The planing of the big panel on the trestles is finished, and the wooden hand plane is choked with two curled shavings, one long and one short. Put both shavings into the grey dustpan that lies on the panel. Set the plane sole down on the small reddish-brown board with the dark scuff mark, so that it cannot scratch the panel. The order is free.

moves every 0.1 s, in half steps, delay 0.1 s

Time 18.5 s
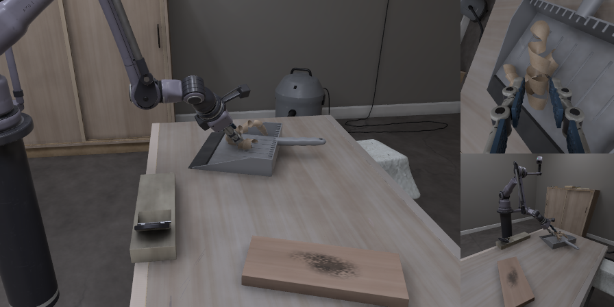C526 R501609507536568563541549423031

R500500500
hold
hold
hold
hold
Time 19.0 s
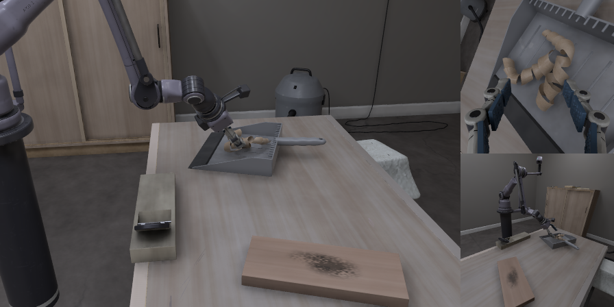C526 R501609506536568563541549423066

R494484489
R487468475497498499500
R475458454497494497500
R468458435496486495506
R465470421493476492500
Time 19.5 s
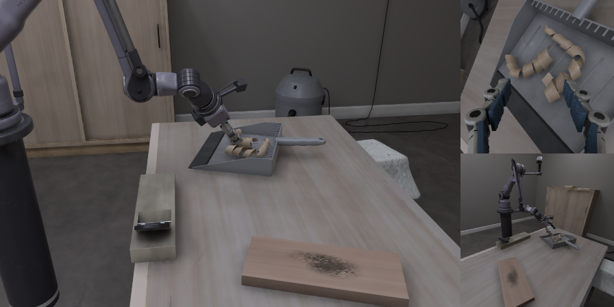C526 R498603501536569563543548424066

R465488415490470489509
R466496412490466489500
R464498413490464489504
R465498415490466489500
R466500412490466489504
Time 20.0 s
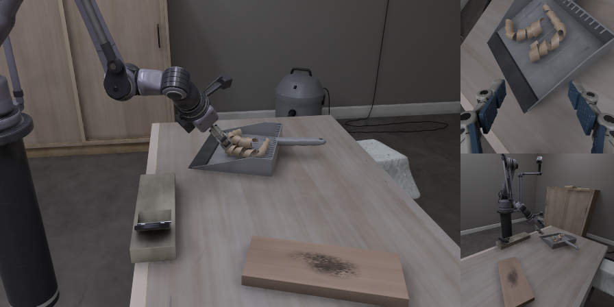C526 R489599478525571566567537435080

R466500412489466487500
R466498412489466487504
R466498412488464490500
R466500412488464490504
R466500412490466489500
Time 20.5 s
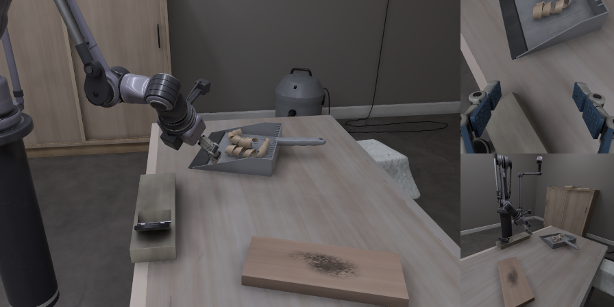C526 R479598454513575565588522457088

R465500411490466489504
R467500410488466490500
R468500412488466490504
R466498412488466490500
R466500412487466488504
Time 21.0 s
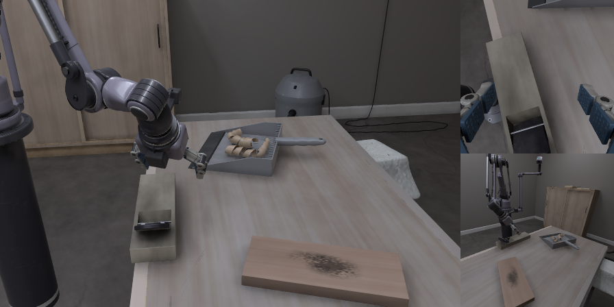C526 R470597431502580560598509485100

R468508424490468489500
R474516441491472493500
R483524472494484496500
R494526500
R498518507498498501500
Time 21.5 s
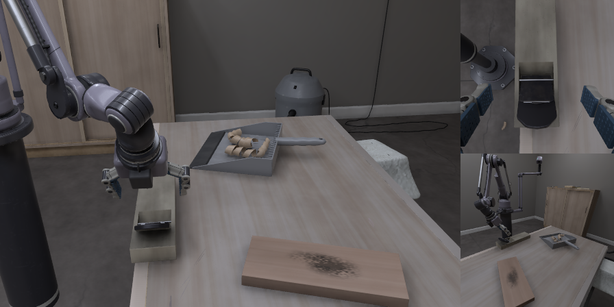C526 R463600414495584553599500510104

hold
hold
hold
R500514511
R500532523
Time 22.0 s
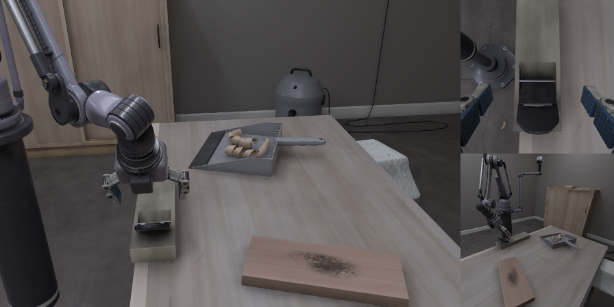C526 R462602415494585553599500511104

R501546532500498500500
R499550532
R498546530500498500500
R498538524
R498530518
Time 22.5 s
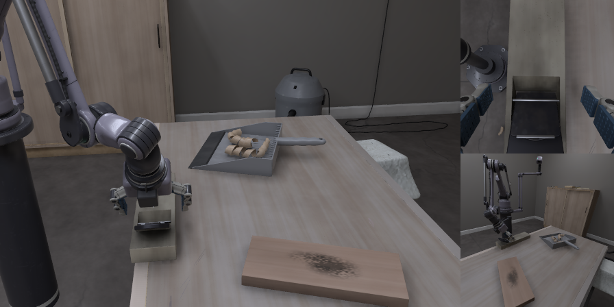C526 R462615423493585553599500512104

R497524516
hold
R499504503
hold
R500500500500500500460
R500500500500500500460
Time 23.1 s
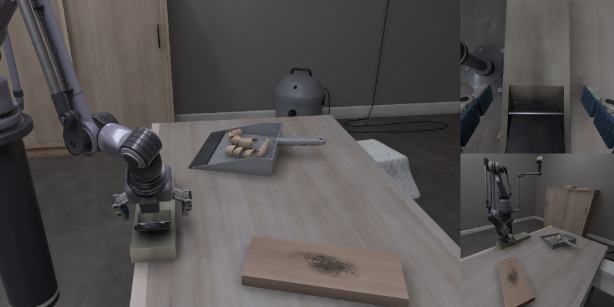C526 R462619425493585553599500512104

R500500500500500500460
R500500500500500500468
hold
hold
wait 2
R500484500
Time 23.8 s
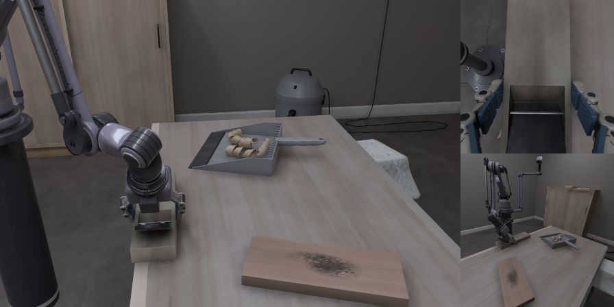C526 R462619425493585553599501512080

R500464500
R500444500
R499430498
R500438500
R500456500
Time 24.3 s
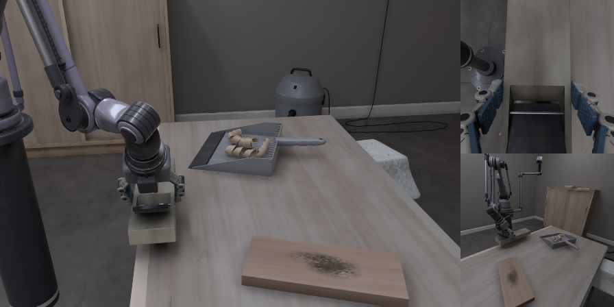C526 R462607425493585552599500513080

R500476500
hold
hold
hold
R511494494500508500500
R522494490500516500500
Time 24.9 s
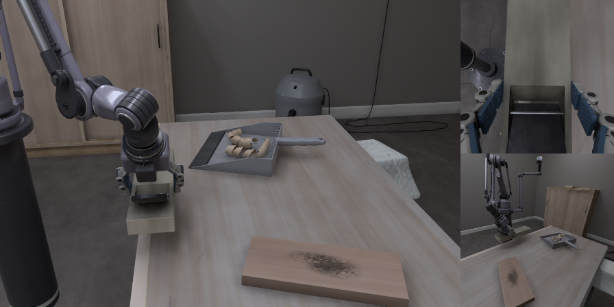C526 R462603425493585552599500512080

R532496484502524499500
R539496479502530499500
R545496477500534500500
R547494478500536500500
R549494478500538500500
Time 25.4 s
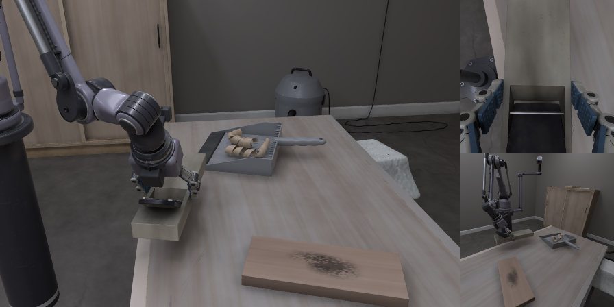C526 R472603421508585552599500485080

R549494476500538500500
R547496476501538497500
R547496476501538497500
R547494476500536500500
R547494476500536500500
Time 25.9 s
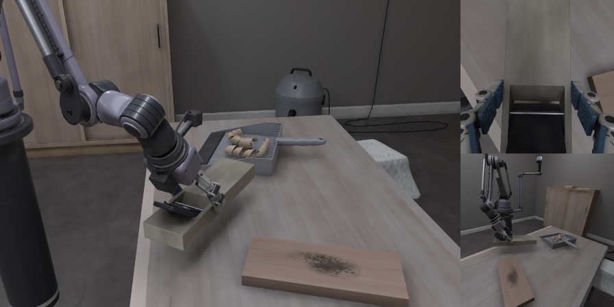C526 R485603415526585546587500451080

R547496476500538500500
R546496475500538500500
R549494476500536500500
R547494476501536497500
R547494476501536497500
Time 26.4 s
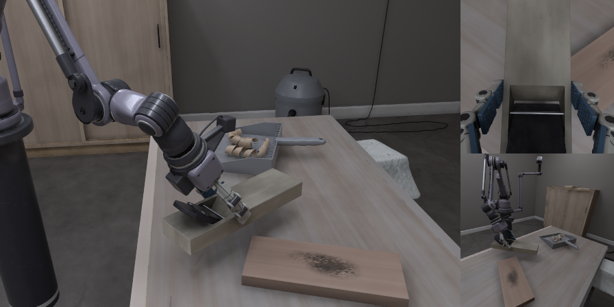C526 R498603409540585534564500424080

R546494475500538500500
R546494475500538500500
R547494476501536497500
R546494475501536497500
R545494477500536500500
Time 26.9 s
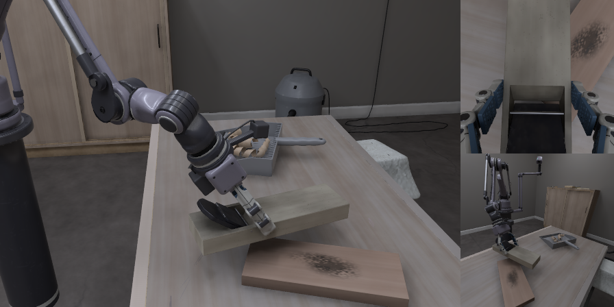C526 R511603402550585518533500406080

R545494477500536500500
R546494475499538498500
R546494475499538498500
R545496477500536500500
R541500479502534499500
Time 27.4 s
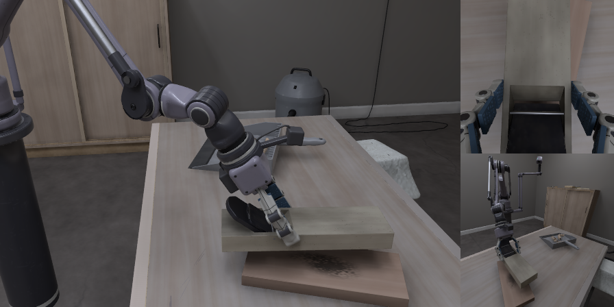C526 R524603396552585499498500400080

R535508481501530497500
R521522488499518498500
R508534497
R499532498
R500522500500500500500
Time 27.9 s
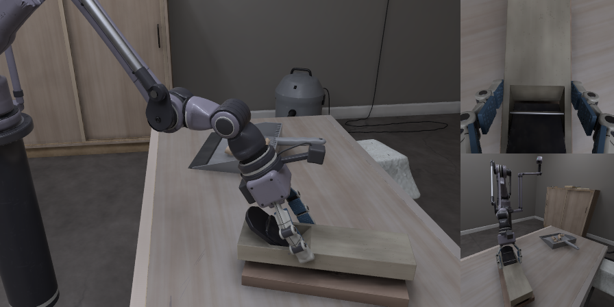C526 R530610392552585490480500402080

R498514501
R498512501
hold
hold
R498496501
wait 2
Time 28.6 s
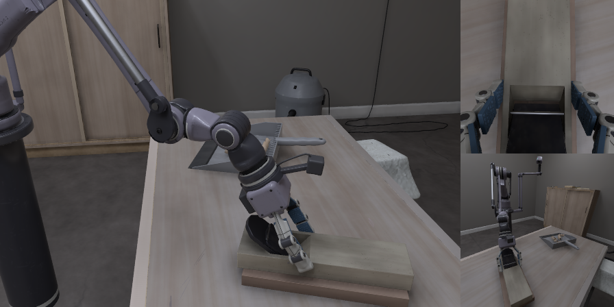C526 R530613392551585490480500402080

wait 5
R498496501500500500524
R500500500
hold
hold
hold
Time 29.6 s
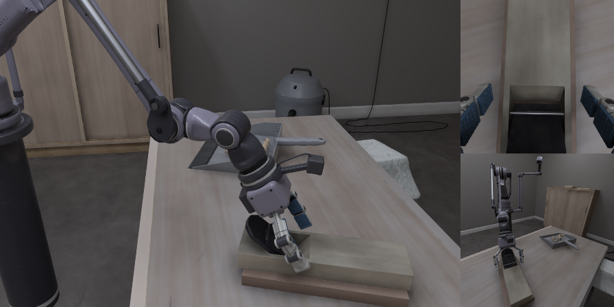C526 R530613392552585490480500402104

R494492502
R488480502
R480460503
R470438505
R466422506
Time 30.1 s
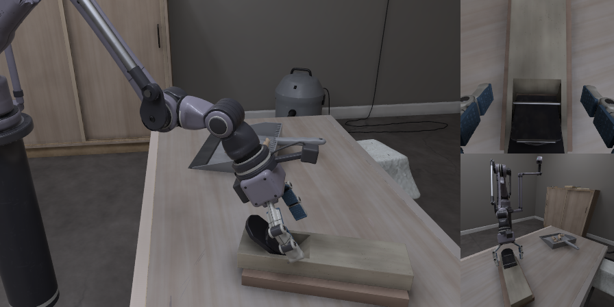C526 R527607393551585490480500402104

R467414508
R469418507
R472426506
R481442505
R487462505
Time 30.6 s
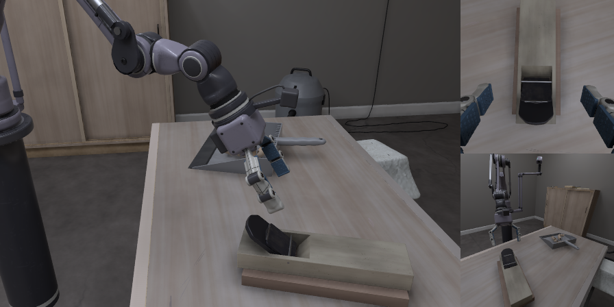C526 R519585395551585490480500402104

R494480502
R498492501
hold
hold
hold
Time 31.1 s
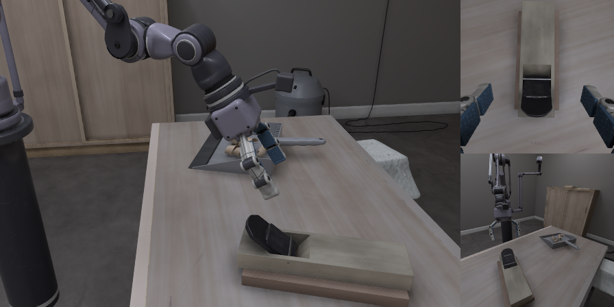C526 R517581395551585490480500402104

hold
hold
hold
hold
hold
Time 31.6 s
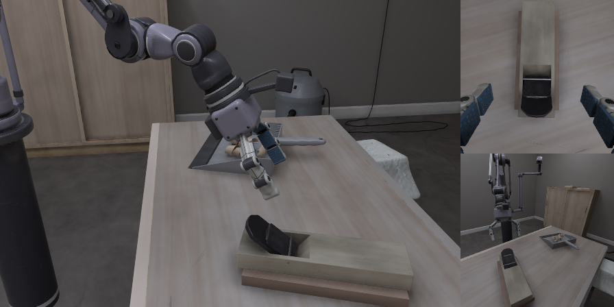C526 R517582395551585490480500402104

done
